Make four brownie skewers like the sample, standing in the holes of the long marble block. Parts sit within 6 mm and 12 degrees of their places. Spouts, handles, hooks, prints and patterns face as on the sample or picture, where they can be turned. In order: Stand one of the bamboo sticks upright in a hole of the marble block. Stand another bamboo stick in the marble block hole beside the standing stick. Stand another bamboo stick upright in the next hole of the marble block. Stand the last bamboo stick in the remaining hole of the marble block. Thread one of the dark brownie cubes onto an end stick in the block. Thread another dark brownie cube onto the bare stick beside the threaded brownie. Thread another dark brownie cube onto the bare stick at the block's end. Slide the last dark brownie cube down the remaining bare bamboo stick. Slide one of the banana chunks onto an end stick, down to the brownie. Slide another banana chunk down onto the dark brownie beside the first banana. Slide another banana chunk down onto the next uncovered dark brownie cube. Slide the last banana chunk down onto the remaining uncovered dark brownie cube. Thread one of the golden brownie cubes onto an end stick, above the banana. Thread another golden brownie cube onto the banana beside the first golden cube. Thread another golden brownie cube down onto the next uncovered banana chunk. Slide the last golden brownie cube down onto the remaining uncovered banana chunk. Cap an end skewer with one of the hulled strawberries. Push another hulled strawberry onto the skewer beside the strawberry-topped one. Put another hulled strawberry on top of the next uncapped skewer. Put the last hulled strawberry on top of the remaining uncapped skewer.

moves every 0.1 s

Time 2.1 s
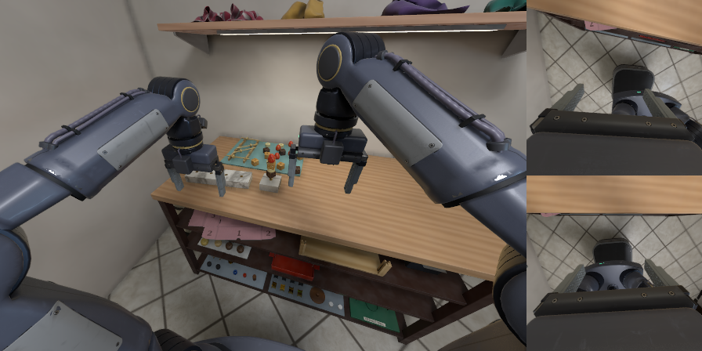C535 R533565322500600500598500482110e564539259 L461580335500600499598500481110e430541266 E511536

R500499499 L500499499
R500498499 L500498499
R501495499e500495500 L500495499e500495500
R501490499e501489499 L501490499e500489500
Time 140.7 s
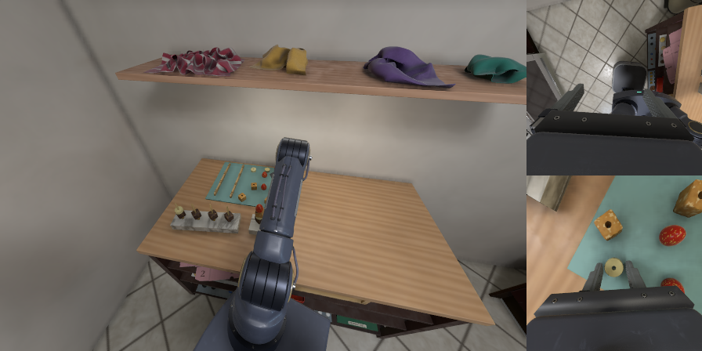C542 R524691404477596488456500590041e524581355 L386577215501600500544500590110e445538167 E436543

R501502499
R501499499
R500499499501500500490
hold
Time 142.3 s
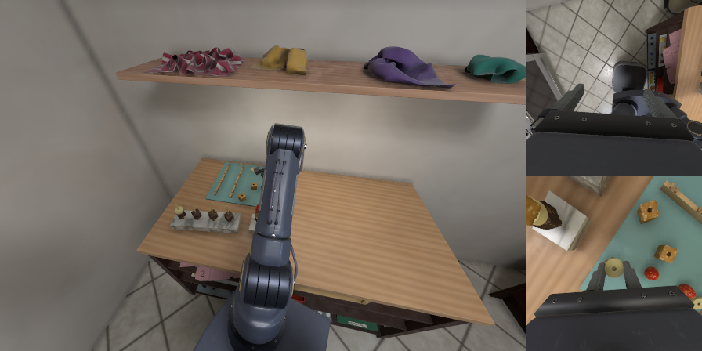C542 R503674396478597488451499587032e517565346 L386577215501600500544500590110e445538167 E436543

R451482481499496500500
R451482480500496500500
R451482480500496500500
R451482480500496500500
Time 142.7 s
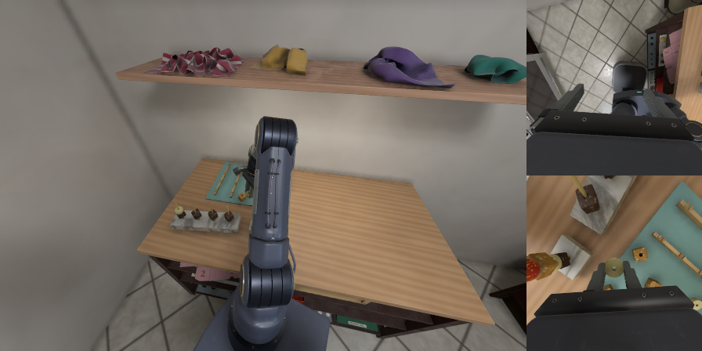C542 R484668389479597486446500584032e510558341 L386577215501600500544500590110e445538167 E436543

R451482480500496500500
R451482480500496501500
R452482481500496501500
R451482480499496500500
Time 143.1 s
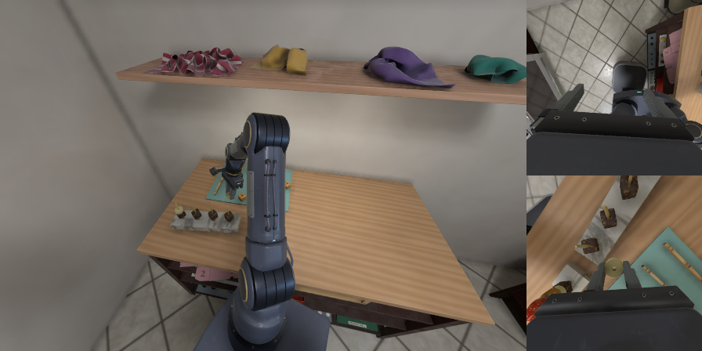C542 R460659380479597485441500580032e504554336 L386577215501600500544500590110e445538167 E436543

R451483481500496500500
R451483481500496501500
R451482480500496501500
R451482480500496500500
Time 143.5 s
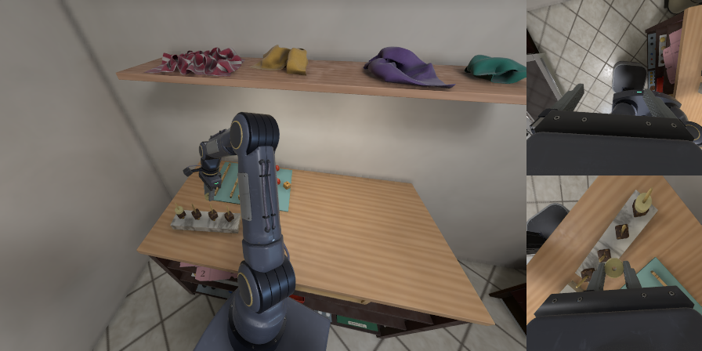C542 R439652372480597484436500577032e497552334 L386577215501600500544500590110e445538167 E436543

R453483481500496500500
R461486485500497500500
R472489489500498501500e484501498
R485494493
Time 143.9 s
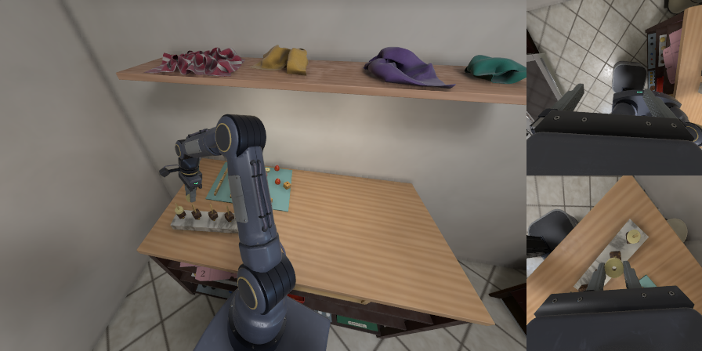C542 R424647366481597483433500574032e490553334 L386577215501600500544500590110e445538167 E436543

R495497497
R501500499500500500500
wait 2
R501499500
R501505500
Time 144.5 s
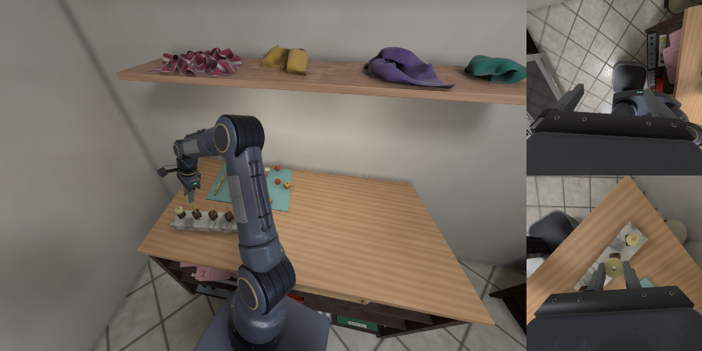C542 R423647366481597483433500574032e489553333 L386577215501600500544500590110e445538167 E436543

R501515500
R501519500
R501514500
R501510499
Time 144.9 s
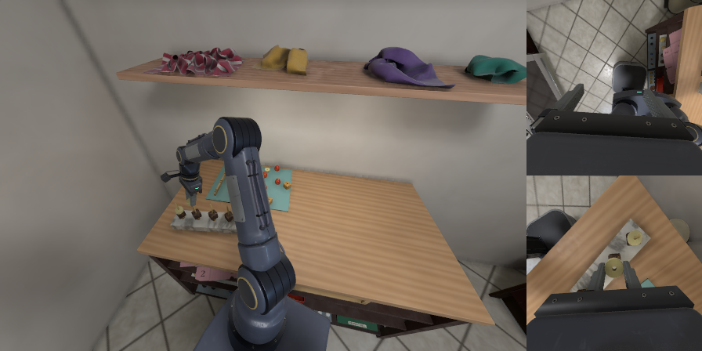C542 R423654366481597483433500574032e487555335 L386577215501600500544500590110e445538167 E436543

R501509499
R501508500
R501507500
R500506499
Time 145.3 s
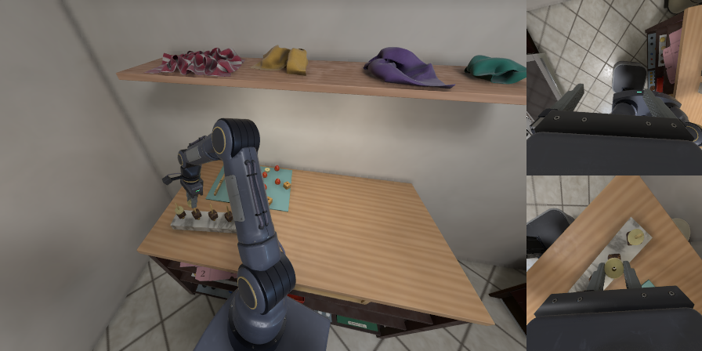C542 R423658366481597483433500574032e486556337 L386577215501600500544500590110e445538167 E436543

hold
R501501499
hold
hold
R501500499500500500509
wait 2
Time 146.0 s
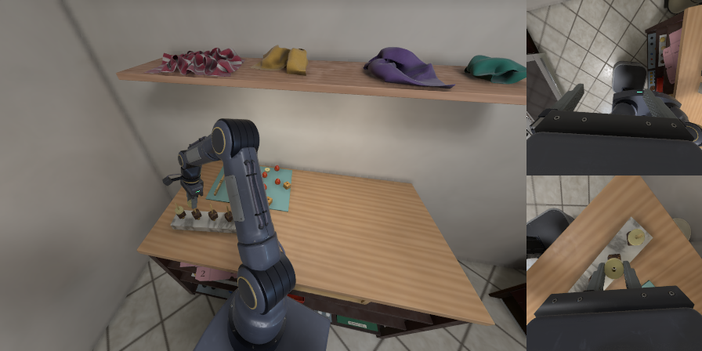C542 R423658366481597483433500574032e486557337 L386577215501600500544500590110e445538167 E436543

hold
hold
hold
R501496499502500498500
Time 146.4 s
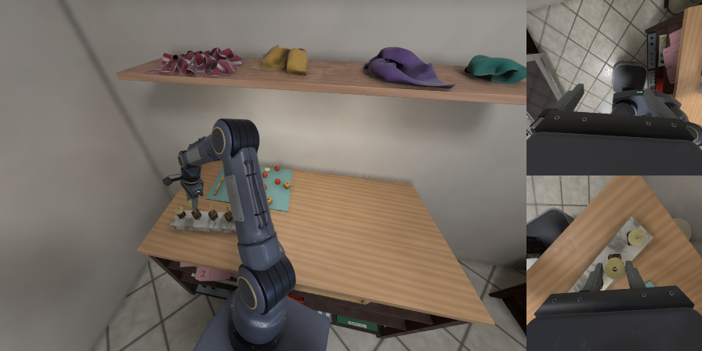C542 R423658366481597483433500574041e486557337 L386577215501600500544500590110e445538167 E436543

R501493500505500495500
R500489499508500492500
R500487499509500489500
R500487500509500489500
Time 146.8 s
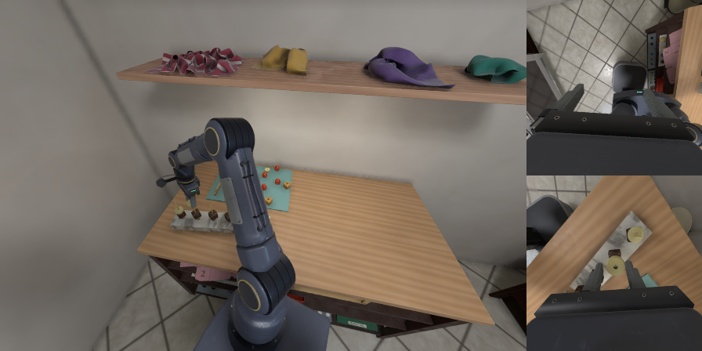C542 R423655366492599492433500574041e483554333 L386577215501600500544500590110e445538167 E436543

R500490500508500492500
R501493500505500495500
hold
hold
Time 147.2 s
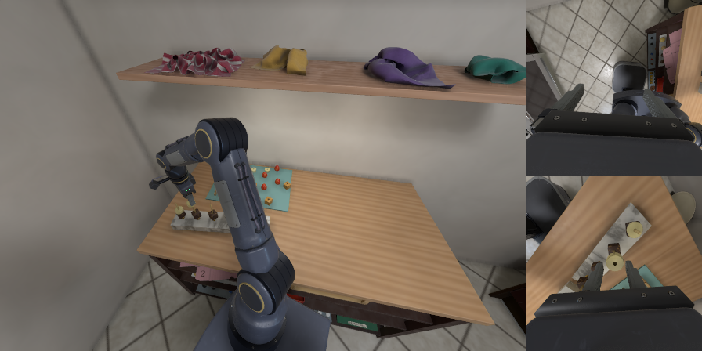C542 R423652366500600500433500574041e480553330 L386577215501600500544500590110e445538167 E436543

hold
R500499499500500500472
hold
hold
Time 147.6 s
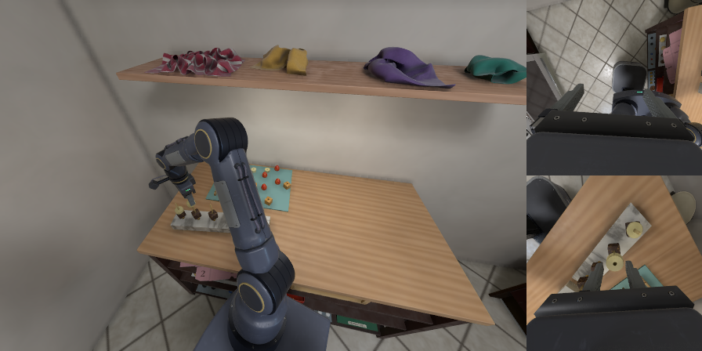C542 R423652366500600500433500574035e480553330 L386577215501600500544500590110e445538167 E436543

hold
hold
hold
R501502499
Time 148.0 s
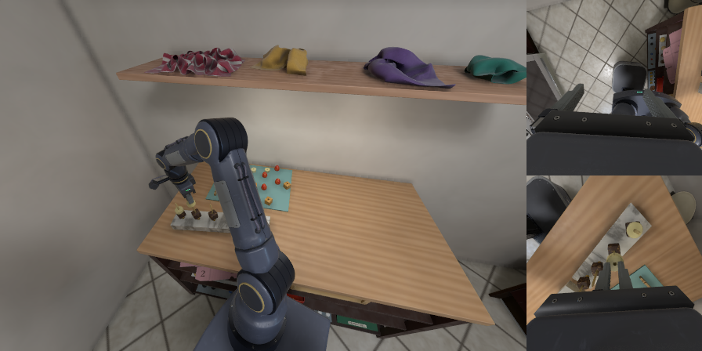C542 R423652366500600500433500574013e480553330 L386577215501600500544500590110e445538167 E436543

R501507499
R501513499
R501518500
R502522500
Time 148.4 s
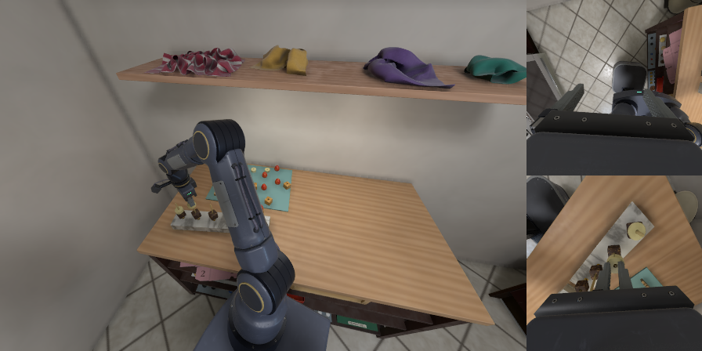C542 R423658366500600500433500574013e478554331 L386577215501600500544500590110e445538167 E436543

R502525499
R502525499
R502523499
R502517499
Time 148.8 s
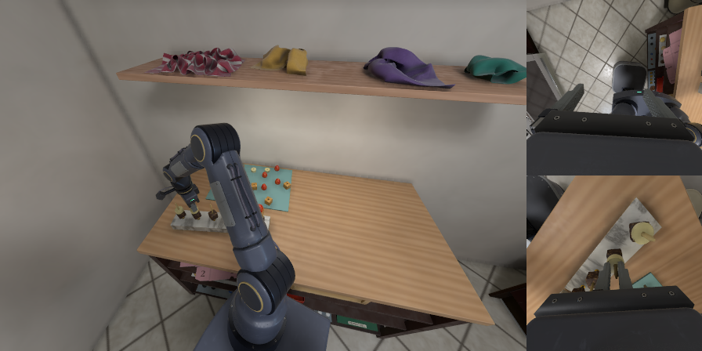C542 R423667366500600500433500574013e475558333 L386577215501600500544500590110e445538167 E436543

R502509499
R501503500
hold
hold
R501498499
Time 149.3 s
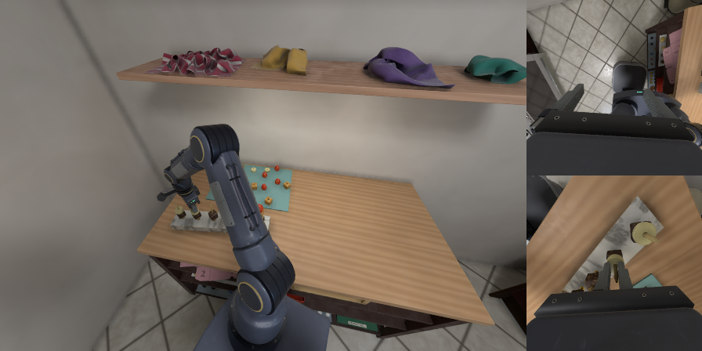C542 R423668366500600500433500574013e474559334 L386577215501600500544500590110e445538167 E436543

R502495501
R509493507
R517493514500500500528
R523494521
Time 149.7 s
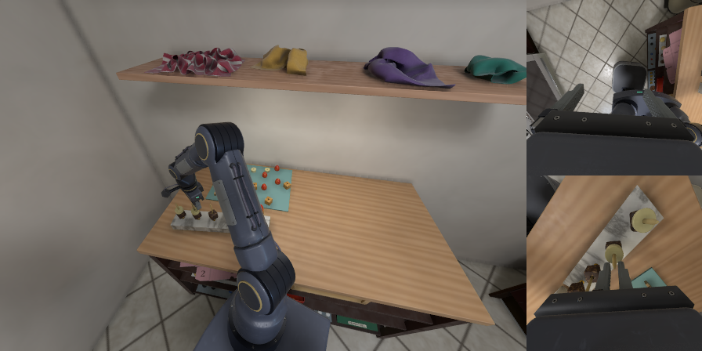C542 R428666370500600500433500574014e477558334 L386577215501600500544500590110e445538167 E436543

R524495525
R523499527500502501500
R521502527501506502500
R513503519501511504500
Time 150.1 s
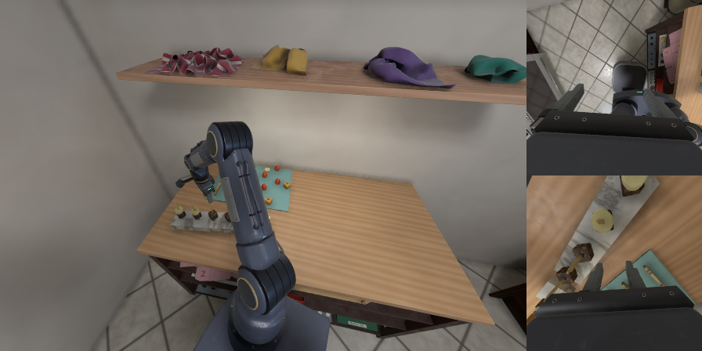C542 R437666382498600500437499578041e482559338 L386577214501600500544500590110e445538167 E436543

R508501512501515505500
R510501514501517506500
R514503521502518506500
R517504526502518506500
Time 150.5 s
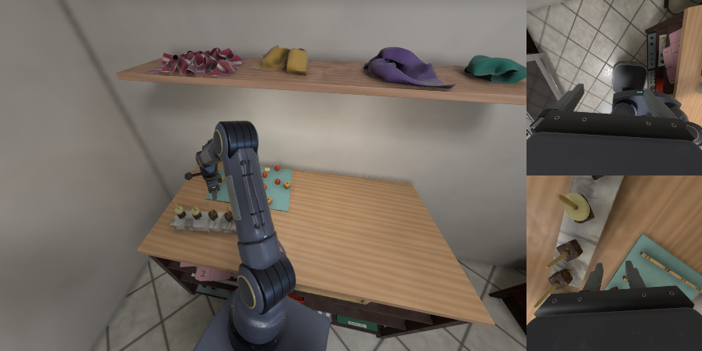C542 R442667389490599504459493591041e486559340 L386577215501600500544500590110e445538167 E436543

R519504528501518506500
R519504529501517506500
R518504528501517505500
R518504528501517505500
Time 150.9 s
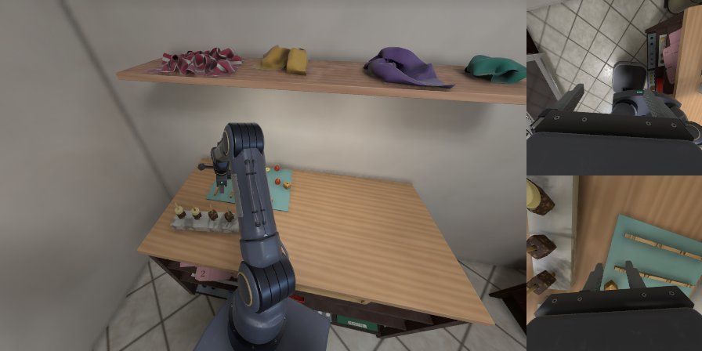C542 R449669402484598508485489598041e490562343 L386577214501600500544500590110e445538167 E436543

R519504528502517506500
R519504528502517506500
R519504528502518506500
R518504528501518506500
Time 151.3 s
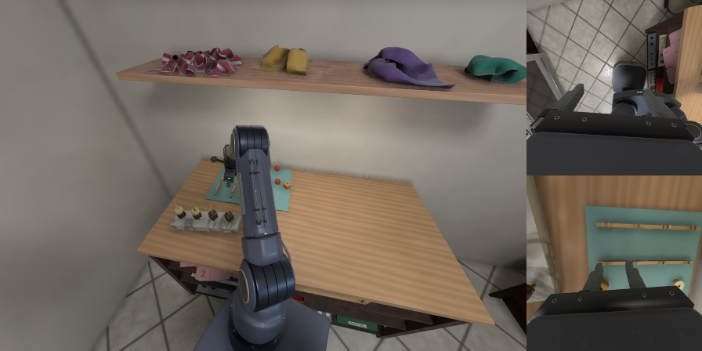C542 R457672414478596515512487598041e493566347 L386577214501600500544500590110e445538167 E436543

R519504529501518506500
R519504529501517506500
R519504528502517505500
R518504527502517505500
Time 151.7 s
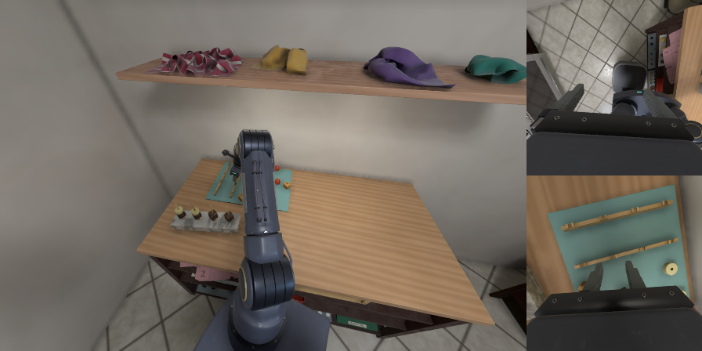C542 R465674427475594523537488592041e496572352 L386577214501600500544500590110e445538167 E436543

R518504528502517506500
R519504529502517506500
R519504528501518506500
R519504528501518506500
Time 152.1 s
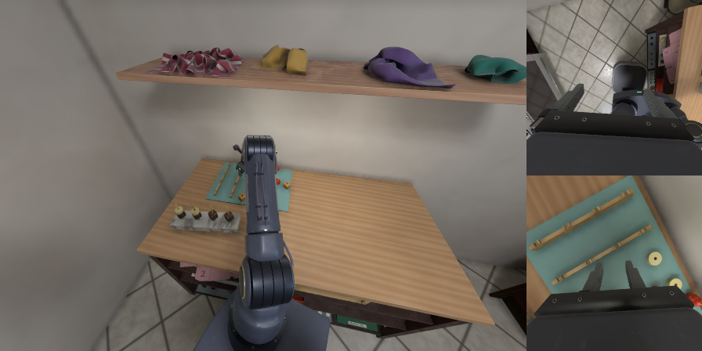C542 R473676439474592531561491579041e499579356 L386577214501600500544500590110e445538167 E436543

R519503528502517506500
R518503528502517506500
R519504528501518505500
R519504528501518505500
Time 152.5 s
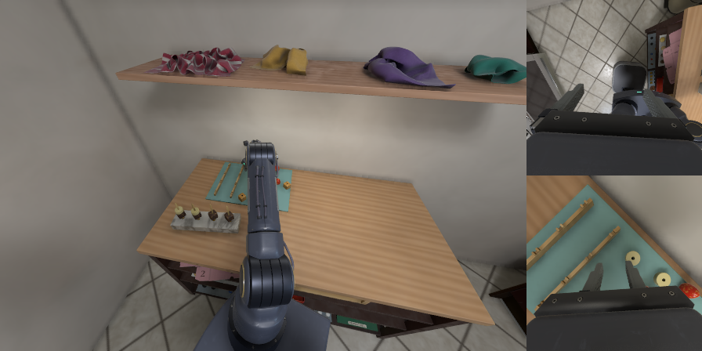C542 R480678452476589539580496560041e500587360 L386577214501600500544500590110e445538167 E436543

R518503527502517505500
R515502522502513505500
R510501515501509504500
R506500507501506502500
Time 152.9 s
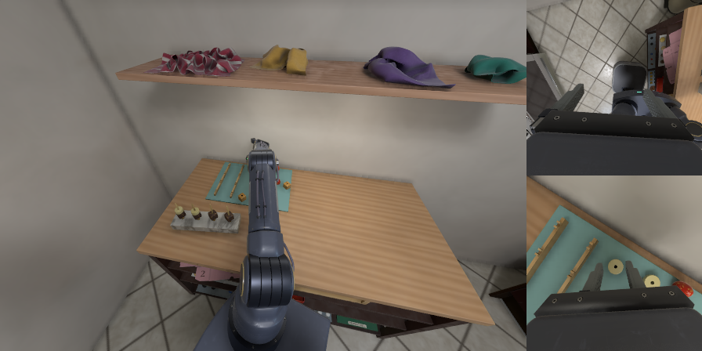C542 R486680461477587544589500545041e501597363 L386577214501600500544500590110e445538167 E436543

R502499502501502500500
hold
hold
R500506498
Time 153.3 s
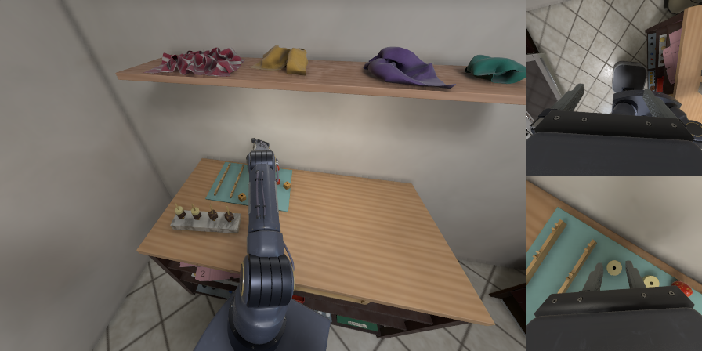C542 R486680461478587545590500544041e501597363 L386577214501600500544500590110e445538167 E436543

R500513498
R500519498
R500518499
R500517499
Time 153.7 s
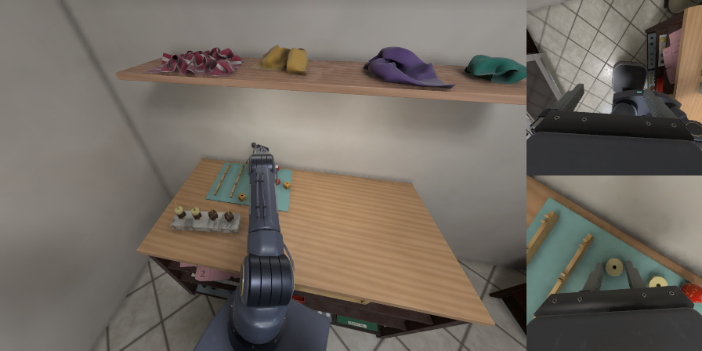C542 R486688461478587545590500544041e501602364 L386577214501600500544500590110e445538167 E436543

R501512499
R501507498
hold
hold
R500499499500500500490
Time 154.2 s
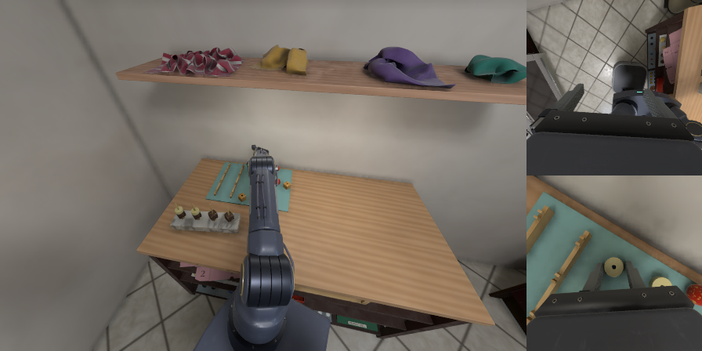C542 R486691461478587545590500544041e501605365 L386577214501600500544500590110e445538167 E436543

hold
hold
hold
hold
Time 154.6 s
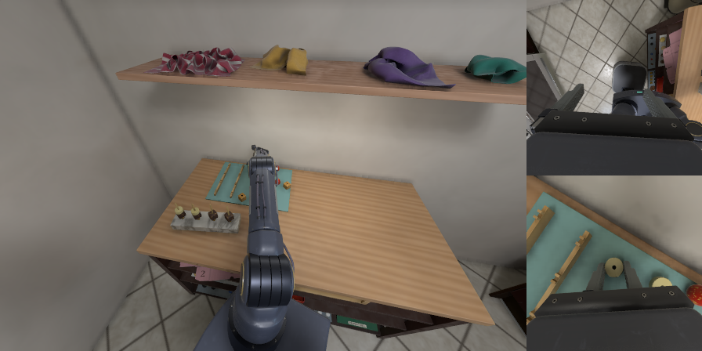C542 R486691461478587545590500544033e501605365 L386577214501600500544500590110e445538167 E436543

hold
R501496498
R500485497
R498472494
R492468481500502500500
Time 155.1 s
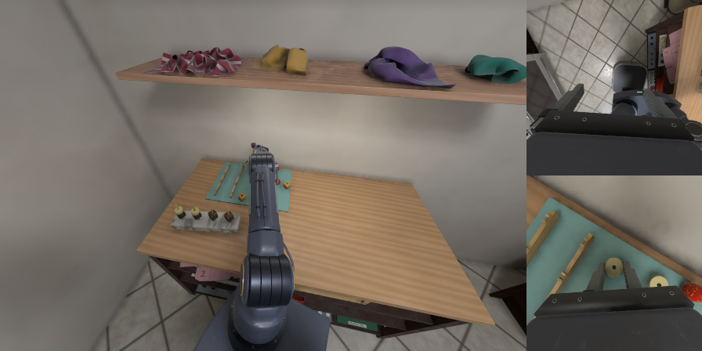C542 R486686460478587545590500544033e501599363 L386577214501600500544500590110e445538166 E436543

R486470467500504500500
R481475458500506500500
R480481454500508500500e478452475
R479484452500508500500
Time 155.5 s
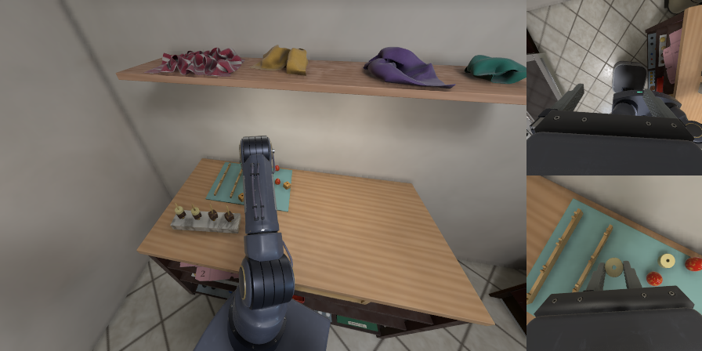C542 R478675444482586547593500537033e495577355 L386577214501600500544500590110e445538167 E436543

R479483451500508500500
R479484451499507500500
R479484450499507500500
R479484450499507500500
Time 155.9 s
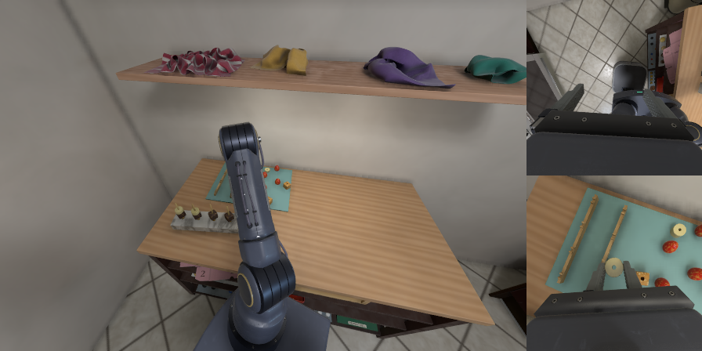C542 R469669424487586549597500526033e485561341 L386577215501600500544500590110e445538167 E436543

R479484451500507500500
R478484452500507499500
R477484451499507499500
R478484452499508500500
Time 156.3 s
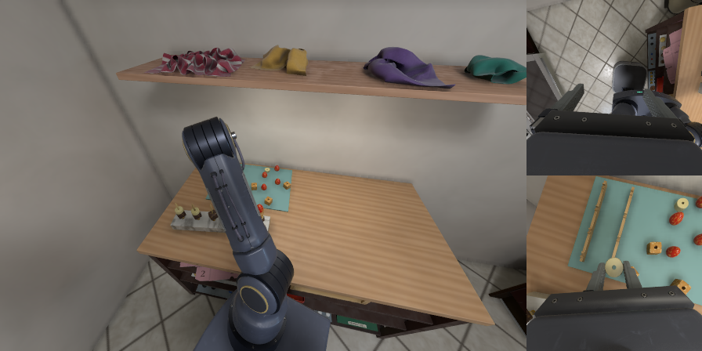C542 R460662403492587549599500516033e473552324 L386577215501600500544500590110e445538167 E436543

R479484452500508500500
R478483451500507500500
R478483451500507499500
R479484452500507499500
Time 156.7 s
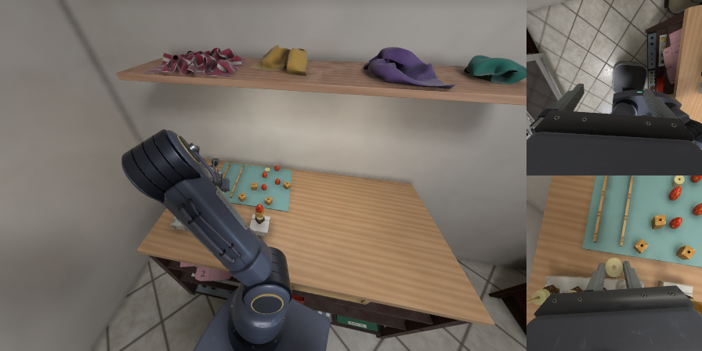C542 R452656385497587550600500506033e461548300 L386577215501600500544500590110e445538167 E436543

R479484454500507500500
R482487461500506500500
R487491472500504500500e489508459
R493495485
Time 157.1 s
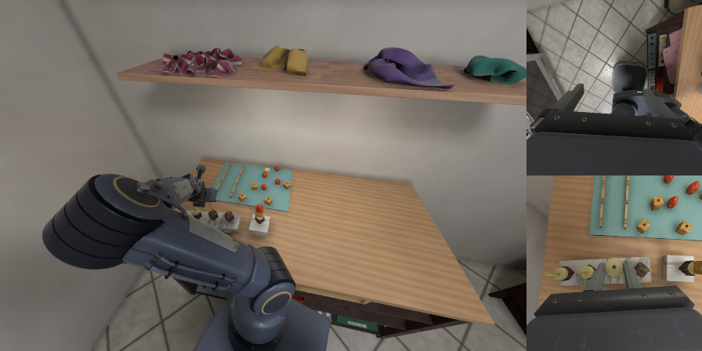C542 R443650366502586550600500496033e454550277 L386577215501600500544500590110e445538167 E436543

hold
hold
hold
hold
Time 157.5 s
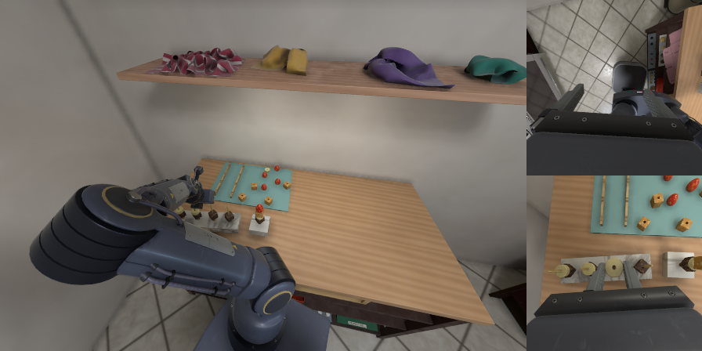C542 R443649365502587550600500496033e454550275 L386577215501600500544500590110e445538167 E436543

hold
R501500500
R502501501
hold
R501500500
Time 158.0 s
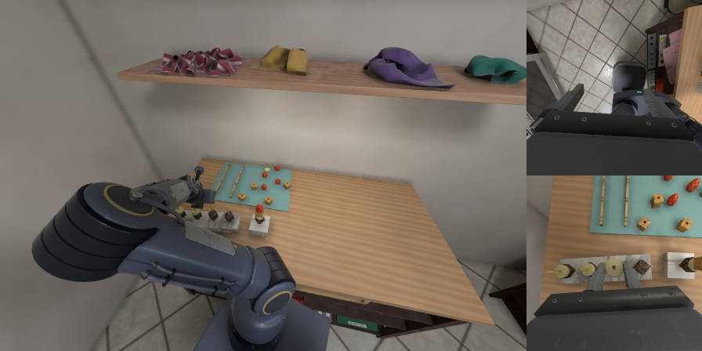C542 R443650365502587550600500496033e454550276 L386577215501600500544500590110e445538167 E436543

hold
hold
R503504501
R505509502
R504510502
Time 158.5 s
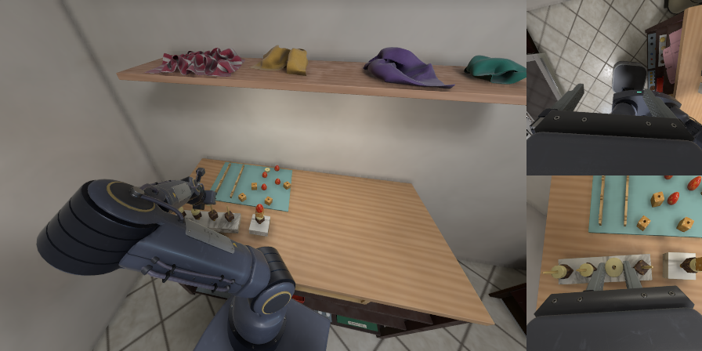C542 R444652366502587550600500496033e453551277 L386577215501600500544500590110e445538167 E436543

R502509501
R501509500
R501509500
R501508500
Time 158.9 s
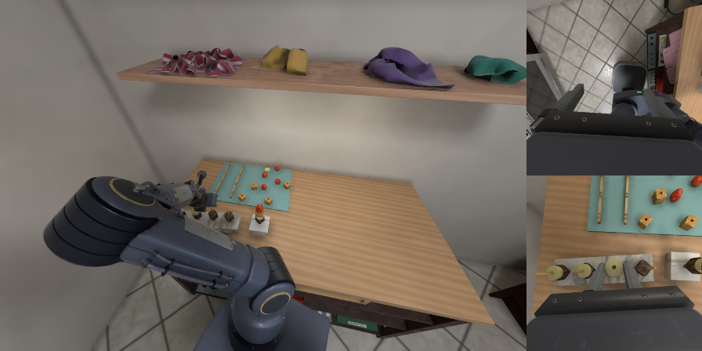C542 R444656366502586550600500496033e452552280 L386577215501600500544500590110e445538167 E436543

R501507499
R501506499
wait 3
R501500500500500500500
hold
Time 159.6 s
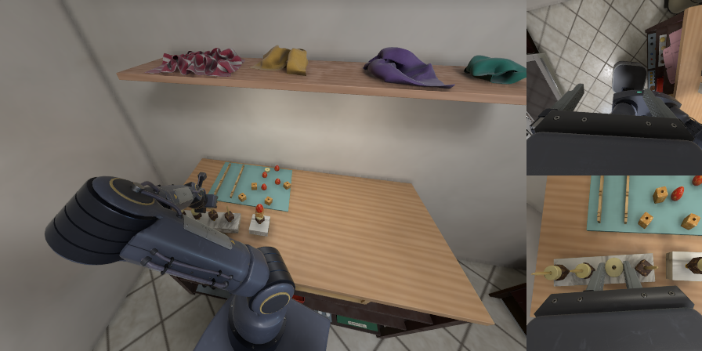C542 R444657366502586551600500496033e451552281 L386577215501600500544500590110e445538167 E436543

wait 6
R501500500500500500509
hold
hold
hold
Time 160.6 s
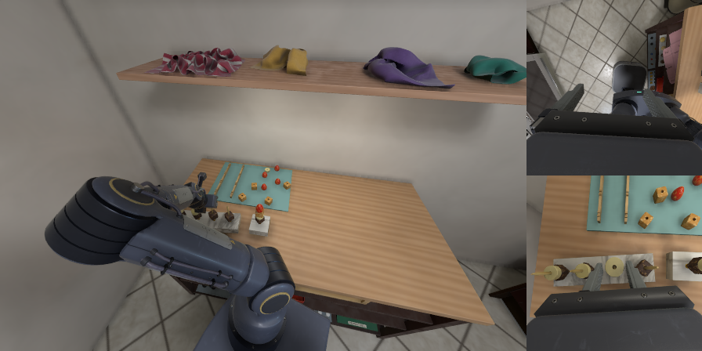C542 R444658366502586550600500496042e451553281 L386577215501600500544500590110e445538167 E436543

R501499500499500500500
R501498499494500500500
R501497499489500501500
R501496500486500501500
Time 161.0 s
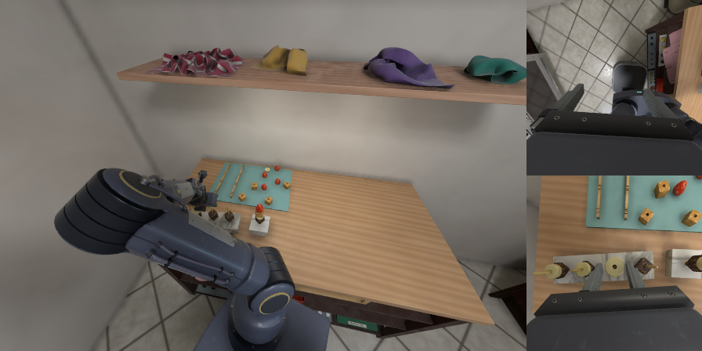C542 R444657366502589545600500496042e453551285 L386577215501600500544500590110e445538167 E436543

R501496500484500501500
R501495500483500501500
R501494500483500501500
R501494499484500501500
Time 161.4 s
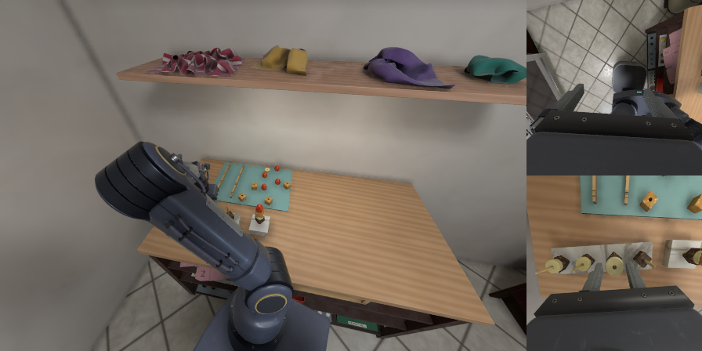C542 R444655366501597523600500496042e459548296 L386577215501600500544500590110e445538167 E436543

R501494499485500501500
R501495499487500501500
R501496499491500501500
R501498499495500500500
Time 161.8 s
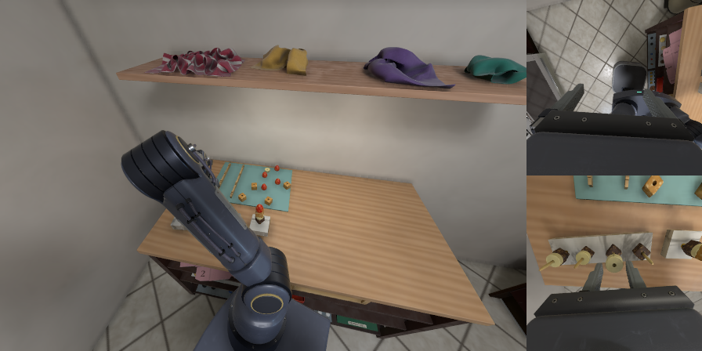C542 R444653366500600501600500496042e462548304 L386577215501600500544500590110e445538167 E436543

hold
hold
R500499500501500500471
hold
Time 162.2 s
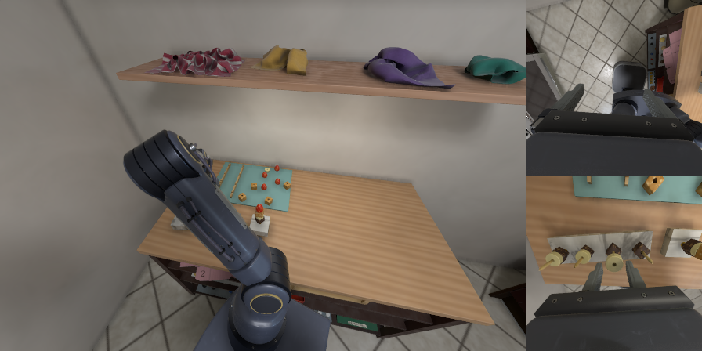C542 R444653366500600500600500496042e461549304 L386577215501600500544500590110e445538167 E436543

hold
hold
hold
hold
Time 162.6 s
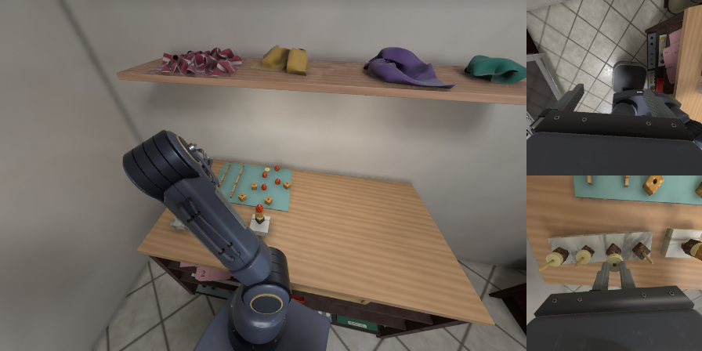C542 R444653366500600500600500496013e461549304 L386577215501600500544500590110e445538167 E436543

hold
hold
R501501500
R501506500
R501511499
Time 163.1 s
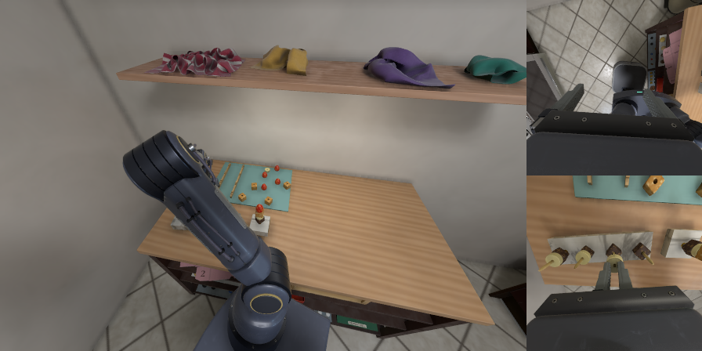C542 R444654366500600500600500496013e461549305 L386577215501600500544500590110e445538167 E436543

R501515498
R500519498
R500523498
R500524498
